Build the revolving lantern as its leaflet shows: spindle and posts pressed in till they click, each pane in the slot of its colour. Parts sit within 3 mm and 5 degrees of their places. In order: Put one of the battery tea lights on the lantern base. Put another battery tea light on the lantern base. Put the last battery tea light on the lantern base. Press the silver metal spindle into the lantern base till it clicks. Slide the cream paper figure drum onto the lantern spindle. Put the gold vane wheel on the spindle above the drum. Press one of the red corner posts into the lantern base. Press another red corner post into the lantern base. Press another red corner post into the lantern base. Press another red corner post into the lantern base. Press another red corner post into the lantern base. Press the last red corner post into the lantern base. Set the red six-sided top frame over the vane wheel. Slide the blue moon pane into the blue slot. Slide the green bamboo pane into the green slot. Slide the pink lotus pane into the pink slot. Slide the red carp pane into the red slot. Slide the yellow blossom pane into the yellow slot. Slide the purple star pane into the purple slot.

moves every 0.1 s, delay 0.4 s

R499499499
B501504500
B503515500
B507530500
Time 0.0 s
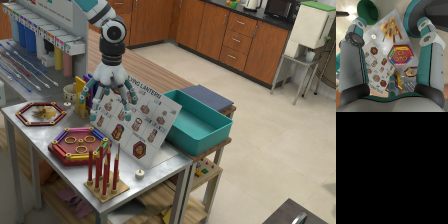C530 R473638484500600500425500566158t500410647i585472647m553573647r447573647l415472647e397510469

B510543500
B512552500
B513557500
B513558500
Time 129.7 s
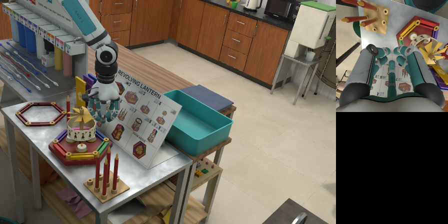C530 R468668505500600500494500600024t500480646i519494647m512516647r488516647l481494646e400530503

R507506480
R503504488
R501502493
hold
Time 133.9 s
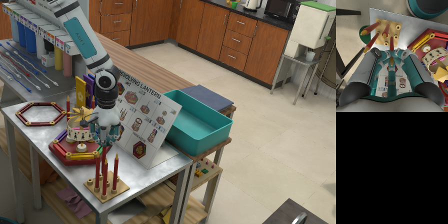C530 R469678491501600500499500600008t500488646i511497647m507509646r493510647l488496646e405536496

R454490532501499501500
R453495533
R454500533500499500500
R457502532500499500500
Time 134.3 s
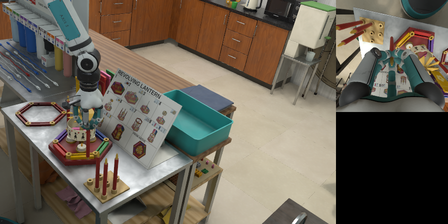C530 R449671507501600499499501600008t500488646i511497647m507509646r493510647l488496646e391522504

R461503529
R466504524
R473504520
R478503516
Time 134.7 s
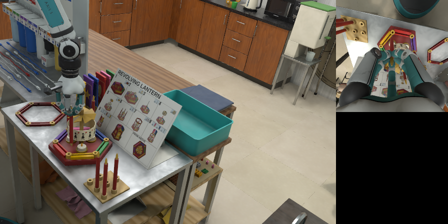C530 R430670522501600499497501600008t500488646i511497647m507509646r493510647l488496646e382517512

R485505510
R492510505
R497512502
R499509500
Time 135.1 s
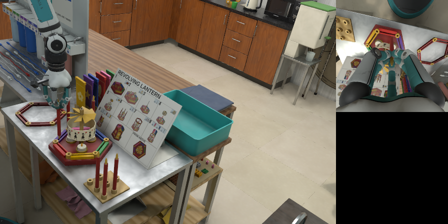C530 R417671532501600499497501600008t500488646i511497647m507509646r493510647l488496646e378515518

R500505499
R500502499
hold
R499500499
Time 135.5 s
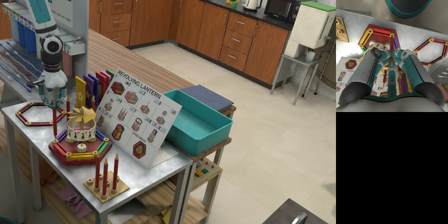C530 R414676535501600499497501600008t500488646i511497647m507509646r493510647l488496646e381518520

hold
hold
hold
hold
Rt500516490i475508482m485480482l524506483
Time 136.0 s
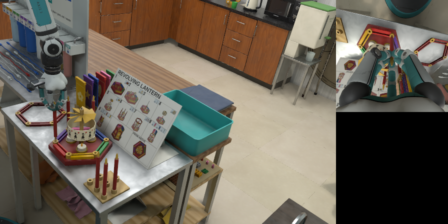C530 R414677535501600500497500600008t500488646i511497647m507509646r493510647l488496646e382518521

R501500498
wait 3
R499500499500499500500
R499502499
R499505499
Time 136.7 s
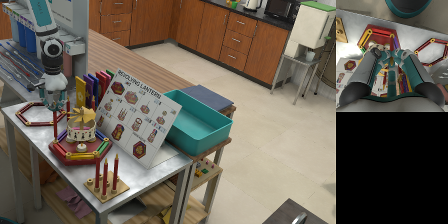C530 R414677535501600500497500600007t500488646i511497647m507509646r492509647l488496646e382519521

R499505499
R499505500
R499505500
R500505499
R500505499
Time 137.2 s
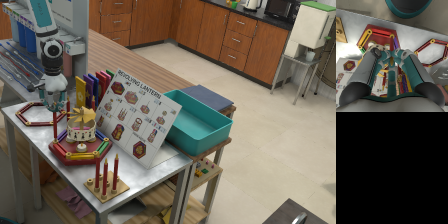C530 R414678535501600499496501600007t500488646i511497647m507509646r492509647l488496646e383519521

R500505499
R499505499
R499505499
R499506499
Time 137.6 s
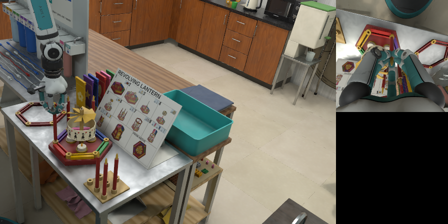C530 R414681535501600499496501600007t500488646i511497647m507509646r492509647l488496646e386522522

R500508499
R500508499
Rt500517489i475508481m486480483l523508483
hold
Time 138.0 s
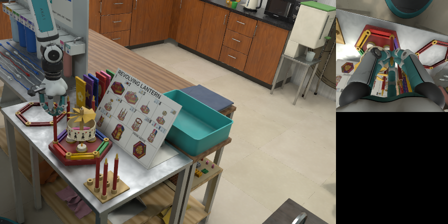C530 R414682535501600500496501600007t500488646i511497647m506509646r493509647l488496646e387522523

R500505499
R500502499
R500500499
R499499499
hold
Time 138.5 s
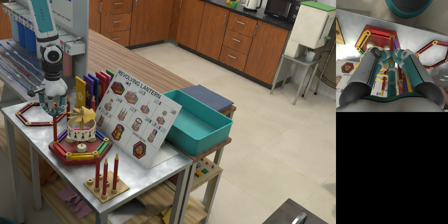C530 R414683535501600500496500600007t500488646i511497646m506509646r493509646l488496646e387523523

hold
R500499500t500509495i487504492m492489492r508489492l513504492
Rt500501500i499500500m500499500r500499500l501500500
Rt500499500i501500500m500501500r500501500l499500500
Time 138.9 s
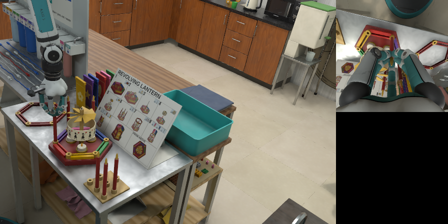C530 R414683535501600499496501600007t500488646i511496647m507509646r492509646l488496646e387522523

hold
Rt500500499i500500499m500500499r500500499l500500499
Rt500500499i500500499m500501499r500501499l499500499
Rt500496499i504499499m503504499r497504499l496499499
Rt500493500i507498499m504506500r496506500l494499500
Rm504505501l496499501
Rt500498501i503499501r499502501
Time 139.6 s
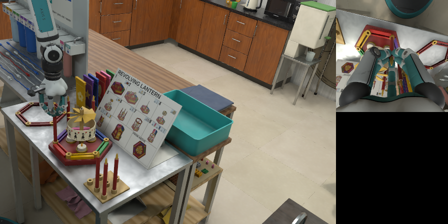C530 R414682535501600499496501600012t500485646i513496647m508511647r491511647l486495647e387522523

Rm501501500
hold
hold
R499499499
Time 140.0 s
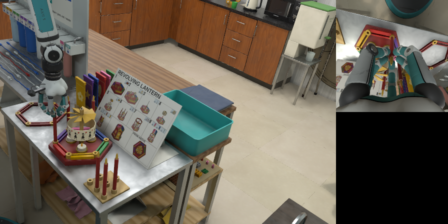C530 R414683535501600499496501600024t500479646i519494646m511516646r488516646l481494646e387522523

R499497499
R499493499
R500486499
R499478499
R500475497
R503476495
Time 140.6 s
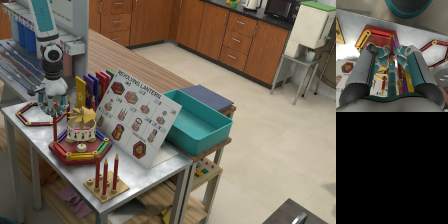C530 R414681535501600499496501600024t500480647i519494647m512516646r488516647l481494647e386521522

R511480489
R519483480
R527487471
R533490465500499500500
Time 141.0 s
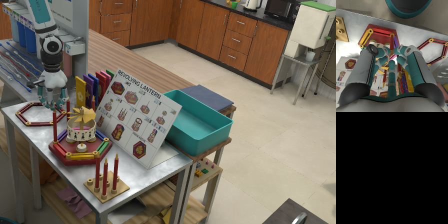C530 R414672534501600500496500600024t500480647i519494647m512516646r488516647l481494647e378515518

R537493462500498500500
R538496460
R537498460499498500500
R537501461499497500500
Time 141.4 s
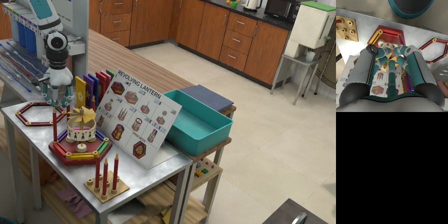C530 R423666525501600500496500600024t500480647i519494647m512517646r488516647l481494647e376514513

R538505462500497500500
R538509463500497500500
R536511464
R534512466
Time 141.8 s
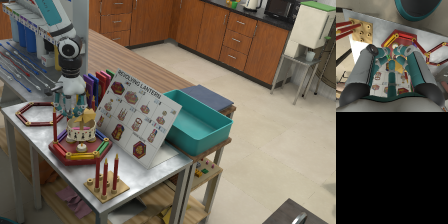C530 R440665506500600500492500600024t500480647i519494647m512517646r488516647l481494647e385517502

R530511469499499499500
R526510474
R521509479
R516508484
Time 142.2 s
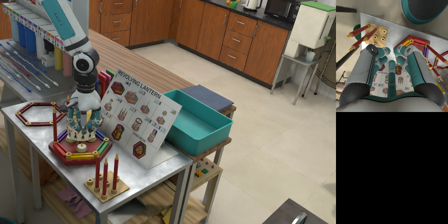C530 R456670490499600501489499599024t500480647i519494647m512517646r488516647l481494647e395526495

R510505489500500500500
R505503494500499500500
R502502497
R500501499
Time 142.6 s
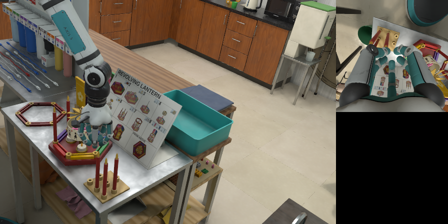C530 R465674480500600500488500599024t500480647i519494647m512517646r488516647l481494647e402533490

hold
R499499500
hold
hold
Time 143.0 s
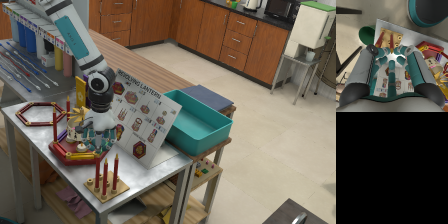C530 R467676478500600500488500599024t500480647i519494647m512517646r488516647l481494647e403535489

hold
hold
hold
R498499501
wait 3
R498503500
R498507501500501500500
R499514501
R500518501
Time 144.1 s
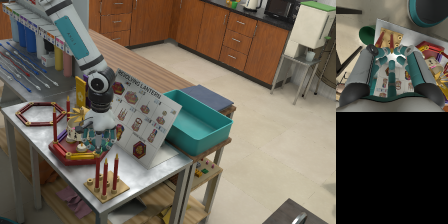C530 R467676478500600500488500599024t500480647i519494647m512517646r488516647l481494647e403535489

R499518500500500499500
R498515500t500502500i497501500m500499501r502498500l502501500
R498510500t500505500i494502500m498497501r503496500l505502500
R499506500t500505500m497496500r504495500l505502500
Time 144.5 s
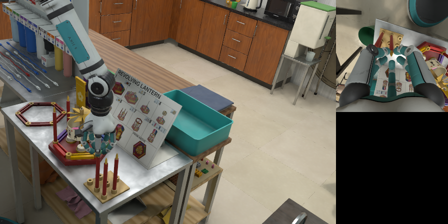C530 R467680478499600500488500599024t500480647i519494647m512517646r488516647l481494647e405537489

R499502500t500505500i494502500m496495500r504495500l506502500
Rt500505499i494502499m496495499r504495499l506502499
Rt500505499m496495499l506502499
Rt500500499i499500499m496495500r501499499l501500499
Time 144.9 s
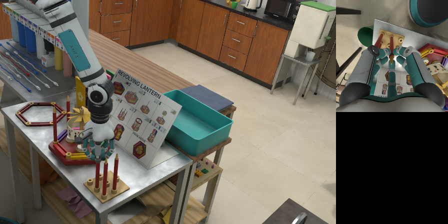C530 R467687478500600500488500599017t500484647i515495647m511514647r491513647l485495647e408541488

Rt500506496i488504493m494492494r507490493l510503493
Rt500513492i479507487m489485488r512482487l520506487
R499498500t500519488i473509480m485480481r516477481l526509481
R499494500t500518489i474509481r516478482
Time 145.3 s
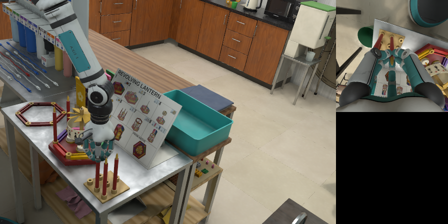C530 R467687478500600500488500599011t500486647i513496648m508511648r492511648l487496648e408541488

R498490500m486481483l525508482
R498487501
R498485503
R497486512
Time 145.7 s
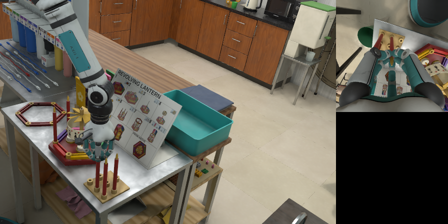C530 R467687478500600500488500599007t500487646i511496647m507509646r493509647l488496646e408541488

R495487521
R493487532
R492485541
R491484547
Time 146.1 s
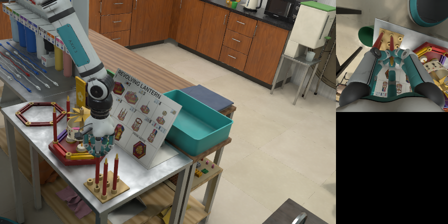C530 R467681480500600500489500599007t500488646i511496647m507509646r494510647l488496646e405537490

R490484549
R491485551500499501500
R493488552
R497492552501498500500
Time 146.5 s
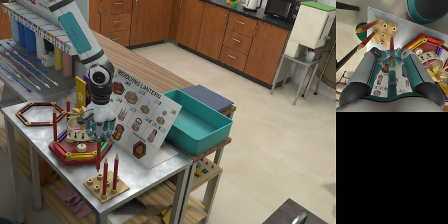C530 R465676494500600500488500599007t500488646i511496647m507509646r494509647l488496646e403533496

R498497552
R499500549
R500501545r514478482
R501502538
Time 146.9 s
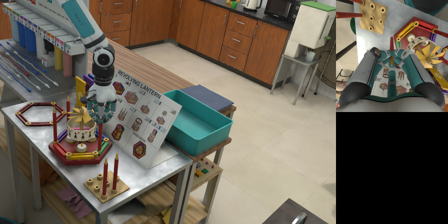C530 R463670519500600500487500599007t500488646i511496647m507509646r494509647l488496646e399529510

R500502532
R500502525
R500503519
R500507510
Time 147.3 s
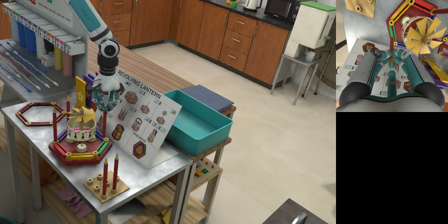C530 R464671537500600500486500599007t500488646i511496647m507509646r493509647l488496646e399531517

R500511504
R499510500
R499506499
R499502499
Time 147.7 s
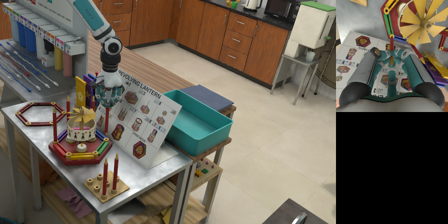C530 R465673547500600500486500599007t500488646i511496647m507509646r493509647l488496646e400534523

R499501499i474508482m486480483l525507483
hold
hold
hold
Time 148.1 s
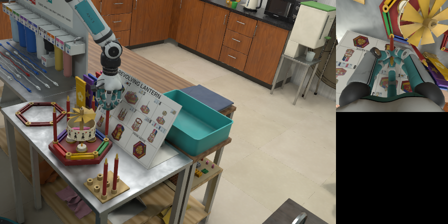C530 R465676548500600500486500599007t500488646i511496647m507509646r493509647l488496646e402537524

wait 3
R500500499
hold
R499499499
hold
R499499499
R499501499
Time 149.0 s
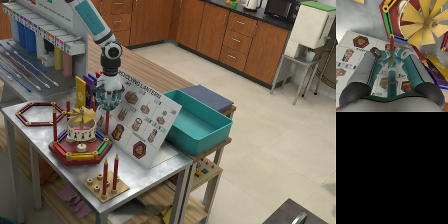C530 R465677547500600500486500599007t500488646i511496647m507509646r493509647l488496647e402537524

R499503499
R499504499
R500505499
R500505500
R499504500
R499504500
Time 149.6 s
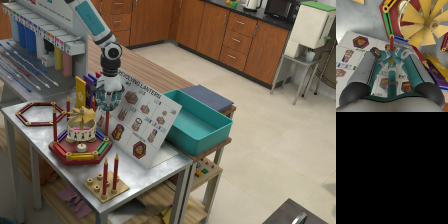C530 R465678547500600500486500599007t500488646i511496647m507509646r493509647l488496647e402538524

R499505499
R499505499
R499505499
R499505499
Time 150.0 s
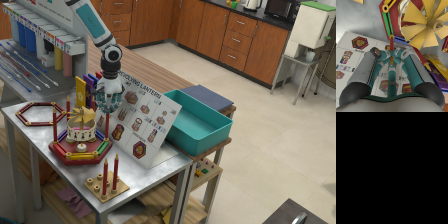C530 R465680547500600500486500599007t500488646i511496647m507509646r493509647l488496647e404540525

R499505499
R498507499
R498507499500499500500t499517490i474507481m486480482r514478482
hold
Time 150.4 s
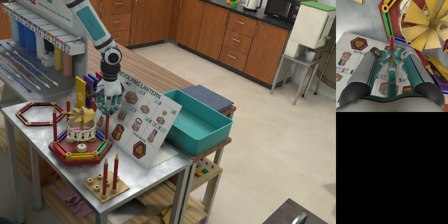C530 R465682547500600500486500599007t500488646i511496647m507509646r493509647l489496647e405541525

R498504499500500500500
R498501499
R499499499
R499498499
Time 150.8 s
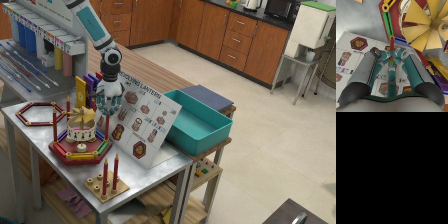C530 R465683548500600500486500599007t500487646i511496647m507509646r493509647l489496646e405541525

R499497499
hold
hold
Rt500511493i482505488m491487489r509485489l517505489
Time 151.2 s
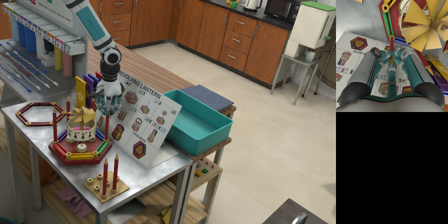C530 R465683548500600500486500599007t500487646i511496647m507509646r493509647l488496647e404541525

Rt500503499i496501498m498497498r502496498l504501498
Rt500499500i501500500m500501500r500501500l499500500
hold
Rt500499499i500500499m500500499r500500499
Ri500500499m500500499r500500499l500500499
Rt500497499i503499499m502502499r498502499l497499499
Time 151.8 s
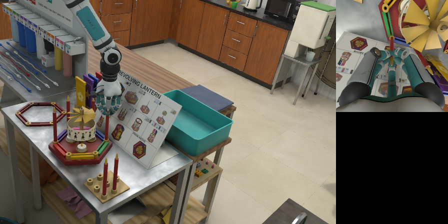C530 R465682547500600500486500599010t500486647i512496648m507510646r493510647l488496647e404540525

Rt500494500i507498499m504505500r495506499l493498499
Rr496505500l494498500
Rt500498500i503499500l497499500
hold
Rt500501500
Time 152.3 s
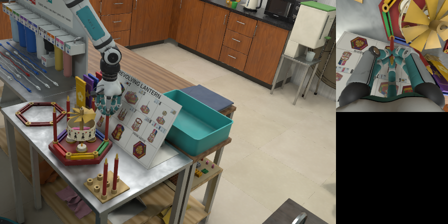C530 R465682547500600500486500599013t500484646i514495647m508512646r492512647l486495647e404540525

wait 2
R499497499
R499494499
R499489499
R499482499
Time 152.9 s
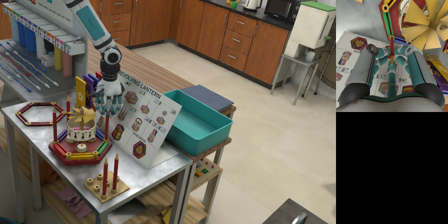C530 R465682547500600500486500599024t500480646i519494646m512516646r488516647l481494646e404540525

R499477499
R500478497
R501482492
R504484482500501500500
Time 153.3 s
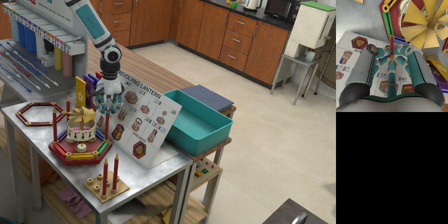C530 R465679547500600500486500599024t500481646i519494646m512516646r488516647l481494646e402538524

R507484472500502500500
R509485461500504500500
R511487454500504500500
R513491451500505500500
